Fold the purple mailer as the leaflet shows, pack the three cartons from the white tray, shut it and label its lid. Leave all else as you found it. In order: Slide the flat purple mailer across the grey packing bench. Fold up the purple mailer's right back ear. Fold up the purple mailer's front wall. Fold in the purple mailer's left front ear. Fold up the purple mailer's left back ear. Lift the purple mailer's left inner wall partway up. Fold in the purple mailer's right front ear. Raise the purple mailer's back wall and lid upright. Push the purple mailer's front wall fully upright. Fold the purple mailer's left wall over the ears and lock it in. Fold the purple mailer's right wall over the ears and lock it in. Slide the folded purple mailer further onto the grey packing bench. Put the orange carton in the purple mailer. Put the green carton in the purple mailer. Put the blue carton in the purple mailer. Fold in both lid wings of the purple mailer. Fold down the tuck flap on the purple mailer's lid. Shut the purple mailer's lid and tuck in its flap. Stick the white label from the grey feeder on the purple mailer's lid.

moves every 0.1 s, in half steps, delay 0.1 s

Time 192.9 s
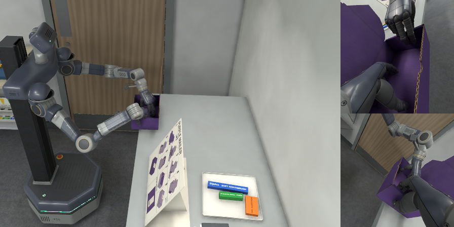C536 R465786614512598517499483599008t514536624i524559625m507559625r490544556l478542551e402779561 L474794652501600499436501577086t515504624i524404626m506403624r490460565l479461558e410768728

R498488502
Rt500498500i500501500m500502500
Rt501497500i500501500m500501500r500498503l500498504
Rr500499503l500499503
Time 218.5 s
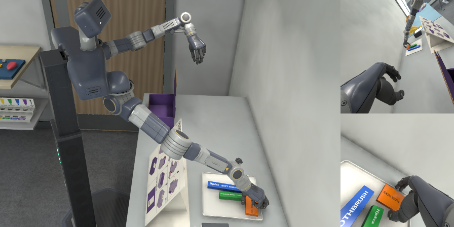C536 R601792480501600500598499483064t515507624i523587626m506585624r490540566l479540559e510698473 L544707658517598489456517588029t515475624i524431625m507431625r490460566l478460559e458685666

Ri500496500m500495501
Rt500505501i500496500
Ri500495500m500495501
Rt500504500
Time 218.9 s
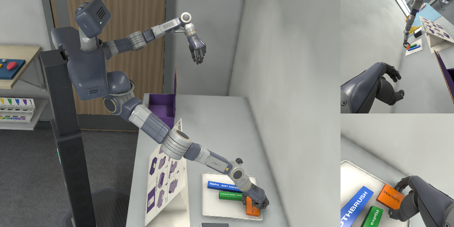C536 R602792480501600500598499483055t515513624i523582626m506583625r490540566l479540559e510698473 L544707658517598489456517588029t515475624i524431625m507431625r490460566l478460559e458685666

Rt500499500i500500499
Ri500501500m500495500
hold
Rm500495500
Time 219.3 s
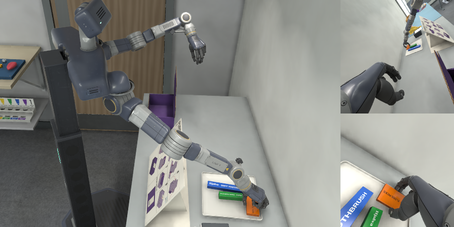C536 R602792480502600500598498483053t515513625i524581625m506582625r490540566l479540559e510698473 L544707658517598489456517588029t515475624i524431625m507431625r490460566l478460559e458685666

Rt501504499i500498500m500501500
Rt501509499i500495500m500500499r500501498l500500498
Rt501510499m500499500r500500497
Rt500509499i500494499m500496499l501500497
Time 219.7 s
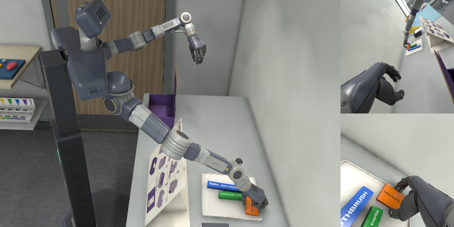C536 R601792480501600500598499483052t515514624i523582625m506580625r490540565l479540559e510698473 L544707658517598489456517588029t515475624i524431625m507431625r490460566l478460559e458685666

Rr500500497
Rt499507499r500500497l501501498
Rm500496500r500500497l500500498
R494496503i500494500r500500497l500500498
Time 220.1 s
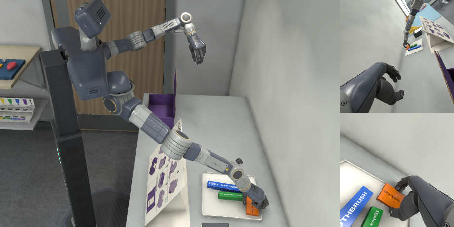C536 R602792480501600500598499483051t515515624i524581625m506580624r490540562l479540556e510698473 L544707658517598489456517588029t515475624i524431625m507431625r490460566l478460559e458685666

R494464503
R493426507502500500500r500501497l500501498
R487414528510498497500e489436471
R475424555519496494500
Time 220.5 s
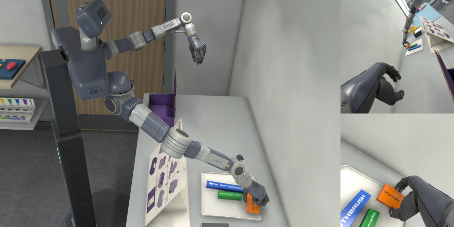C536 R601785480501600501598499483050t514515624i524580625m506580625r491540559l479540553e509692469 L544707657517598489456517588029t515475624i524431625m507431625r490460566l478460559e458685666

R469432572519496492500i499496500r499501499l500501498
R468436580514498495500
R464440582512498497500e493452495
R460442585512498497500t501508500r500501499e494458497
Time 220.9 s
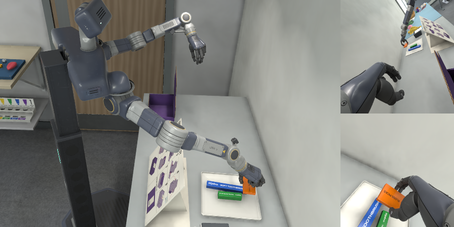C536 R596769495505599513599497485050t514515624i524580625m506580625r490541557l478542551e505680464 L544707657517598489456517588029t515475624i524431625m507431625r490460566l478460559e458685666

R458446583510498497500e494472497
R456448583508498497500e494480497
R452448583508498497500e498484500
R452450583508498497500e500486502
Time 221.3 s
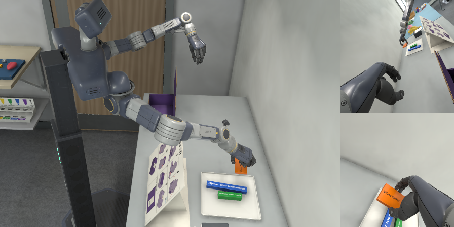C536 R587757514508598520599495486050t514515625i523580625m506580625r490542556l478542551e503672462 L544707657517598489456517588029t515475624i524431625m507431625r490460566l478460559e458685666

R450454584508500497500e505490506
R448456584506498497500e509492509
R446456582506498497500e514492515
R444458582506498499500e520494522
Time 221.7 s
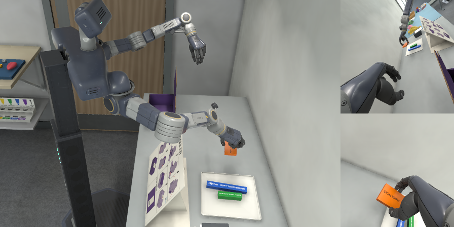C536 R577747532510596525599493487050t515515625i523580625m506580625r490542556l478542551e503670463 L544707658517598489456517588029t515475624i524431625m507431625r490460566l478460559e458685666

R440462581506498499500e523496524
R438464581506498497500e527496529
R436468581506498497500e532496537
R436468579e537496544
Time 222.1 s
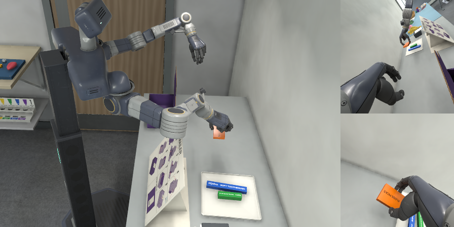C536 R564738551511595529599492487050t515515625i523580625m506580625r490542556l478542551e507668467 L544707658517598489456517588029t515475624i524431625m507431625r490460566l478460559e458685666

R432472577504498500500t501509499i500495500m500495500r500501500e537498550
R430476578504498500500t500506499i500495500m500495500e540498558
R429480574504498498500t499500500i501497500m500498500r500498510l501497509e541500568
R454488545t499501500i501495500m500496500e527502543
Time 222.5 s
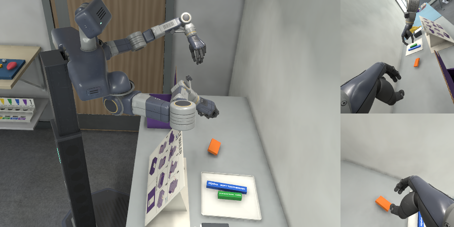C536 R550732568512594533599491488035t516525624i523574625m506574625r490543556l478542551e515667478 L544707658517598489456517588029t515475624i524431625m507431625r490460566l478460559e458685666

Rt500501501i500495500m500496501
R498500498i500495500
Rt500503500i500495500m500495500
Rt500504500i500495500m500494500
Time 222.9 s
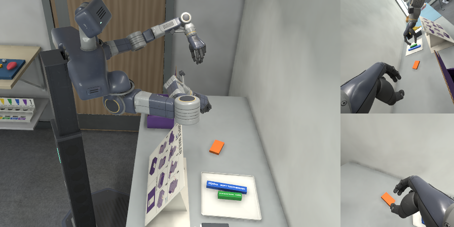C536 R544730574513593533599490489028t515526624i524568625m506570626r490540566l479539559e518667484 L544707658517598489456517588029t515475624i524431625m507431625r490460566l478460559e458685666

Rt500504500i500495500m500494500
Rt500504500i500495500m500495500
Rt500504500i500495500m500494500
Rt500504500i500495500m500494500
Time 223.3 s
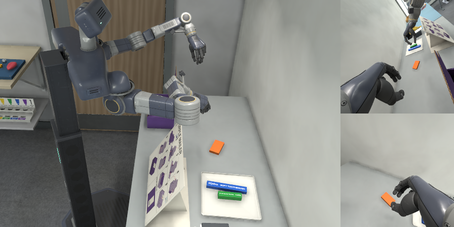C536 R544731574513593534599491489018t515530624i524562625m506563626r490540566l479539559e518668484 L544707658517598489456517588029t515475624i524431625m507431625r490460566l478460559e458685666

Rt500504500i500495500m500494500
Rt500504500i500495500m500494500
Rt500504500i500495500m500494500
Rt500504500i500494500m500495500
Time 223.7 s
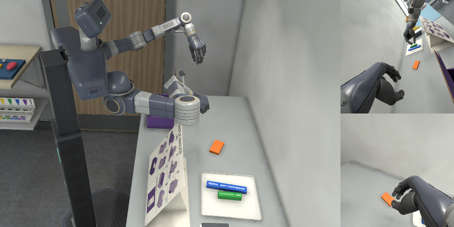C536 R544731574513593534599491489006t515535624i524556626m506556626r490540566l479539559e518668484 L544707658517598489456517588029t515475624i524431625m507431625r490460566l478460559e458685666

R498500500t500499500i500501500m500504499
R512520503498506502500t500490500i500516501m500515500
R533548505496512504500t500481500i501524501m500523500
R545566507494514505500t500475500i501528499m500523500e522538538
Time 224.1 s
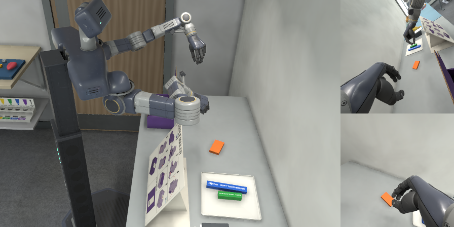C536 R546734575512594532599492486015t515532624i524561626m506562625r490540566l479539559e520671487 L544707658517598489456517588029t515475624i524431625m507431625r490460566l478460559e458685666

R549574507490516505500t500476500i499519499m500523500e523536548
R549576505489518507500i499514499e521538552
R549576503489518507500e519542550
R550574501485518508500e516538557
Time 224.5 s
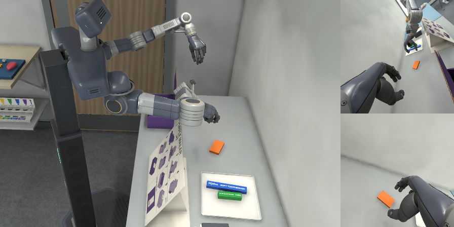C536 R558751576511597524596496474066t515506625i524587626m506587626r490540566l479539559e525680497 L544707658517598489456517588029t515475624i524431625m507431625r490460566l478460559e458685666

R552572501483518510500e513540565
R553570507481518512500e509544571
R553572509479516512500e507542584
R541568508483512510500e502540576
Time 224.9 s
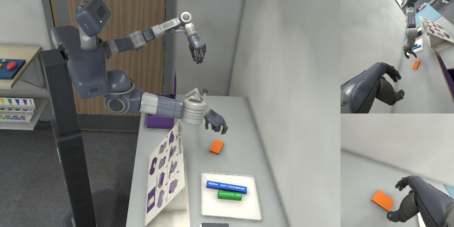C536 R569766576506599511593499463069t515504625i524589626m506589626r490540566l479539559e527686508 L544707658517598489456517588029t515475624i524431625m507431625r490460566l478460559e458685667

R525556505486510505500
R510534501490506503500
R500510498
hold
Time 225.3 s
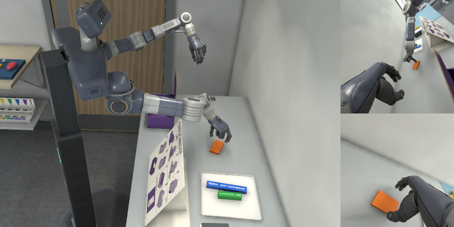C536 R575779577500600499590500456069t515504625i524589626m506589626r490540566l479539559e526694521 L544707658517598489456517588029t515475624i524431625m507431625r490460566l478460559e458685667

hold
hold
hold
hold
R500498498
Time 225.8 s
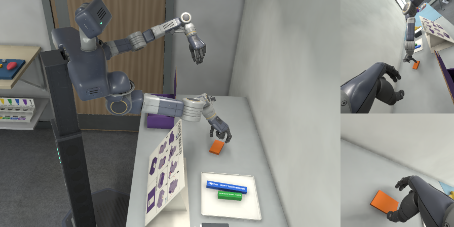C536 R575779577500600499590500456069t515504625i524589626m506589626r490540566l479539559e526694521 L544707658517598489456517588029t515475624i524431625m507431625r490460566l478460559e458685666

R500498498
hold
hold
R498528498t500502500m500499500
R498556498t500507500i500498500m500497499r500500498l500501499
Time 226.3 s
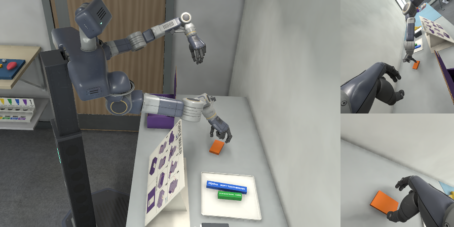C536 R575778577500600500590500456069t515504625i524589626m506589626r490540566l479539559e526694521 L544707658517598489456517588029t515475624i524431625m507431625r490460566l478460559e458685666

R498558498t500502500i500499500m500499500r500499500l500501500
R498546498t500499500m500501500r500500501e490526519
R498536498i500501500r500500501l500500501e492516519
R498526498e491518511
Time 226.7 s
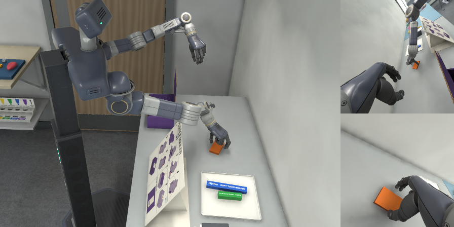C536 R575790577500600500590500456065t515507625i524587626m506587625r490540566l479540559e525701524 L544707658517598489456517588029t515475624i524431625m507431625r490460566l478460559e458685666

R498514498e495514507
hold
hold
Rt500504500i500497500m500496500
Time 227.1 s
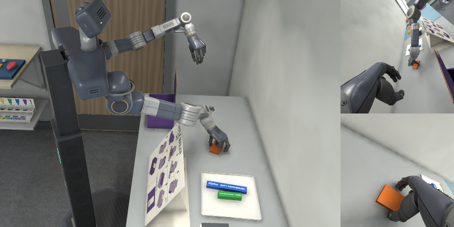C536 R575794577500600500590500456067t515506625i524588626m506588625r490540566l479539560e524703526 L544707658517598489456517588029t515475624i524431625m507431625r490460566l478460559e458685667

Ri500496500m500495500
Rt500504500i500496500m500495500
Rt500504500i500496500m500495500
Rt500504500i500496500m500495500
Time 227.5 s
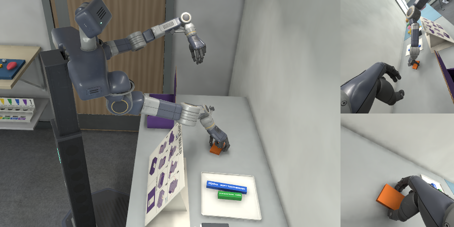C536 R575794577500600500590500456059t515510625i524584626m506583625r490540566l479539560e524703526 L544707658517598489456517588029t515475624i524431625m507431625r490460566l478460559e458685666

Rt500504500i500495500m500495500
Rt500504500i500495500m500495500
Rt500499500i500495500m500499500
Ri500498500m500501500
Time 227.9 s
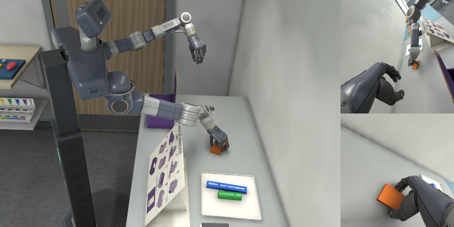C536 R575794576500600500590500456052t515512625i524579626m506579626r490540566l479539560e524703526 L544707658517598489456517588029t515475624i524431625m507431625r490460566l478460559e458685666

Rt500505499m500498499l500500499
Rt500511499i499498499m500495499r500500497l500500497
Ri499497499l501500497
Ri499495499m500494499r500500497
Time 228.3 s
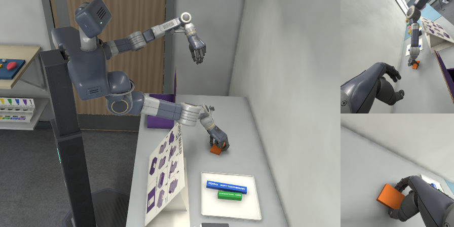C536 R575794577500600500590500456051t515513624i524579625m506578625r490540564l479539558e524703526 L544707658517598489456517588029t515475624i524431625m507431625r490460566l478460559e458685666

Ri500495500r500500497l501501498
Rl500500498
Rm500495499r500500497l500500498
Rr500500497l500500498
R498492500
R498460500t501509499r500501497l500501498
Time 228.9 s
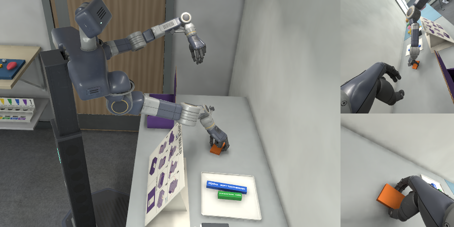C536 R575794577500600500590500456050t515513624i524578626m506578625r490540560l479540554e524703526 L544707658517598489456517588029t515475624i524431625m507431625r490460566l478460559e458685667

R494424499502498500500
R473410495510492499500e517442446
R449412489516488500500r499501499l500501498
R434418489516488500500
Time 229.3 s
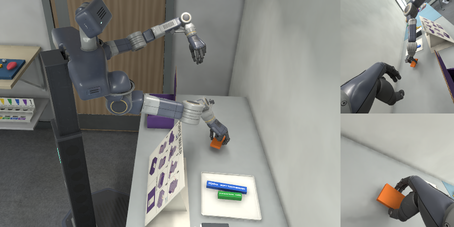C536 R573781577501600503591501458050t516513624i524578626m506578625r490541557l479541552e526695518 L544707658517598489456518588029t515475624i524431625m507431625r490460566l478460559e458685667

R427422495512490501500e498458444
R424424502508492501500r500502499e498456466
R422426506506494501500e500456476
R421426510506494501500
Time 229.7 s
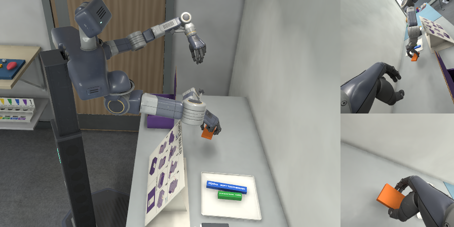C536 R558763576500599513594504466050t516513624i524578626m506578625r490542556l478542551e526684505 L544707657517598489456517588029t515475624i524431625m507431625r490460566l478460559e458685667

R421426514506492501500
R421428518504492502500
R420430524502494500500e504468522
R421434532502494500500e504466540
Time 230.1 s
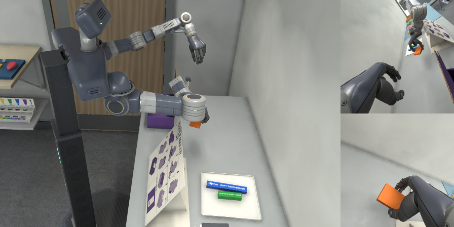C536 R541747579500599517596505471050t516513624i524578626m506578625r490543556l478542551e526677503 L544707658517598489456517588029t515475624i524431625m507431625r490460566l478460559e458685666

R422438538502494502500e503472550
R420442546502492502500e502478560
R421448552502492500500e500482576
R424458560500492500500e497486587
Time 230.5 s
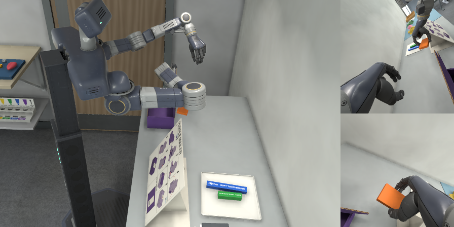C536 R523733587499598519597506476050t516513624i524578626m506578625r490543556l478542551e527670513 L544707658517598489456517588029t515475624i524431625m507431625r490460566l478460559e458685666

R427470570498492500500e486472600
R434486579498492500500e475466605
R441500587498492498500e471488606
R449518590496490498500e468512602
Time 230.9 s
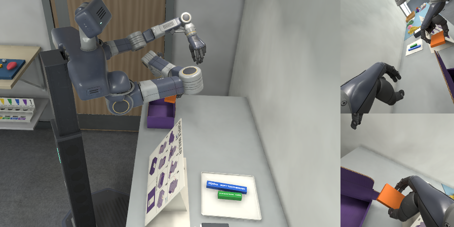C536 R508726603498598517598505482050t516513624i524578626m506578625r490543556l478542551e524664535 L544707658517598489456517588029t515475624i524431625m507431625r490460566l478460559e458685666

R459534589496490500500e465524592
R469548586496492498500e462534584
R476560581496492498500e460540577
R484568576494492499500e459544567
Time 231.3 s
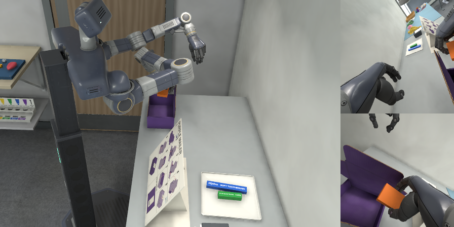C536 R498733623498599513599503488050t516513624i524578626m506578625r490543556l478542551e515668557 L544707658517598489456517588029t515475624i524431625m507431625r490460566l478460559e458685666

R491574571494492499500e456546561
R495580565494492497500e455560555
R498582557492492497500
R502578540490492497500
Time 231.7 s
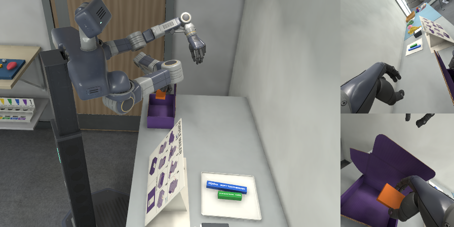C536 R495750640499600507600502494050t516513624i524578626m506578625r490543556l478542551e505679571 L544707658517598489456518588029t515475624i524431625m507431625r490460566l478460559e458685666

R503564526490492497500
R503538510
hold
hold
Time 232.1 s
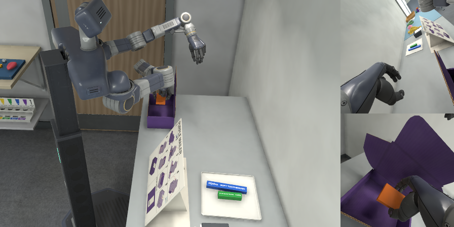C536 R496764646500600500600500499050t516513624i524578626m506578625r490543556l478542551e497689577 L544707658517598489456518588029t515475624i524431625m507431625r490460566l478460559e458685666

hold
hold
R498498498
hold
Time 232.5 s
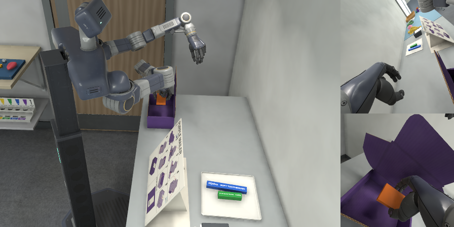C536 R496764646500600500600500499050t516513624i524578626m506578625r490543556l478542551e497688577 L544707658517598489456518588029t515475624i524431625m507431625r490460566l478460559e458685666

R498498496
hold
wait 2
R500538500500498500500
R502578502e479542508
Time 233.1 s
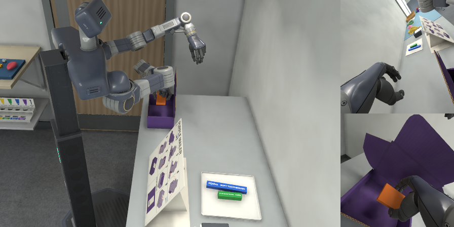C536 R496764646500600500600500499050t516513624i524578626m506578625r490543556l478542551e497688577 L544707658517598489456518588029t515475624i524431625m507431625r490460566l478460559e458685666

R502592500e471548511
R500586500e470550505
R500574498e472546503
R500556496e474534505
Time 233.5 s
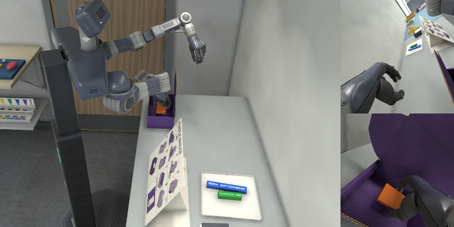C536 R496783647500600500600500500050t516513624i524578626m506578625r490543556l478542551e492699579 L544707658517598489456518588029t515475624i524431625m507431625r490460566l478460559e458685666

R500540496
R500528496t500507500i500497500m500496500
R498514498t500502500i500499500m500499500
Rt500499500i500501500m500501500
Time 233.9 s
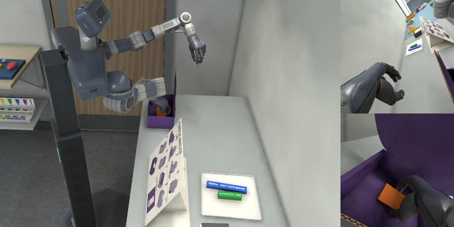C536 R496793647500600500600500500050t516513624i524578626m506578625r490543556l478542551e487705580 L544707658517598489456518588029t515475624i524431625m507431625r490460566l478460559e458685666

Rt500498500i500502500m500502500
Rt500497500i500504500m500503500
Rt500496500i500504500m500504500
R500498496i500506500m500506500r500498504l500499504
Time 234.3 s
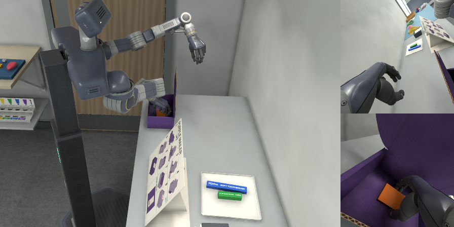C536 R496794647500600500600500500057t515509624i524582626m506581626r490543556l478542551e487705580 L544707658517598489456518588029t515475624i524431625m507431625r490460566l478460559e458685666

Rr500499503l500499503
Rr500498507l501498506
Rr500499504l500500503
Rr500500504l500500503
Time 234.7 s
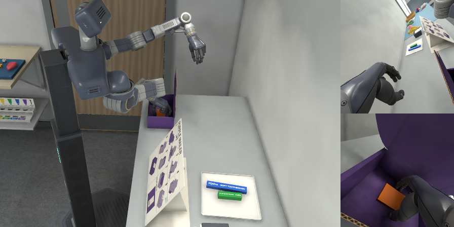C536 R496794647500600500600500500064t515507624i524586626m506586626r490541561l478540555e487705580 L544707658517598489456518588029t515475624i524431625m507431625r490460566l478460559e458685666

Rr500500502l500500502
Rr500500502
Rr500500502
Rr500500502l501500501
Rr500499501
Rr500499501
Rl500499501
R500500496
hold
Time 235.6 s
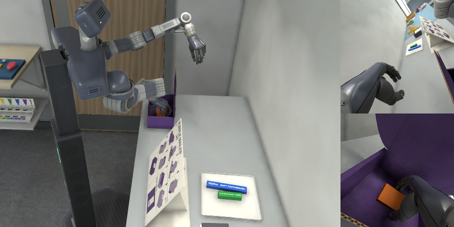C536 R496793647500600500600500500064t515507624i524586626m506586626r490540566l479540559e487705580 L544707658517598489456518588029t515475624i524431625m507431625r490460566l478460559e458685666

hold
R500498498
hold
R500476496
R500438496
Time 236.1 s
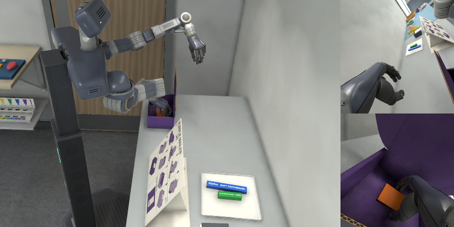C536 R496792646500600500600500500064t515507624i524586626m506586626r490540566l479539560e488704579 L544707658517598489456518588029t515475624i524431625m507431625r490460566l478460559e458685666

R500410498e536448494
R500400498e532440497
R493400489502504502500t500509500i500493500m500491500e533444491
R483408476505512508500t500512500i500489500m500488500e538452480
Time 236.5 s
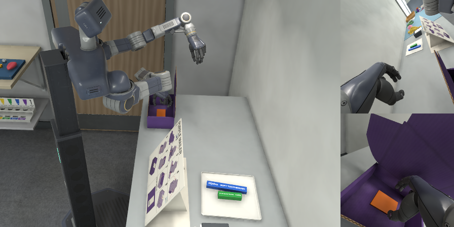C536 R496774646500600501600500500064t515507624i524586626m506586626r490540566l479539560e494695578 L544707658517598489456518588029t515475624i524431625m507431625r490460566l478460559e458685666

R478416460507518509500t500512500i500489500m500488500e538458478
R472422443507520509500t500503500i500495500m500494500e541462470
R476426428507520509500t500502500i500496500e546466459
R488430419507520507500t500498500i500498500m500499500e549468451
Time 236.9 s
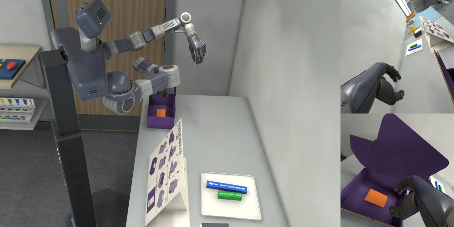C536 R491753635494600508599507485040t515518624i524575626m506573626r490540566l479539560e506683570 L544707658517598489456518588029t515475624i524431625m507431625r490460566l478460559e458685666

R501438415505520506500t500504499i499496499m500497499r500500499l500500499e549470445 Le504496498
R515444412503520506500t500503500i500499500m500499500r500501500l501500500e548470437
R527448411503518506500t500504500i500498500m500499500r500500499e545454429
R537456412501518506500t499501500i500501500m500501500r500500501l500500501e540444421
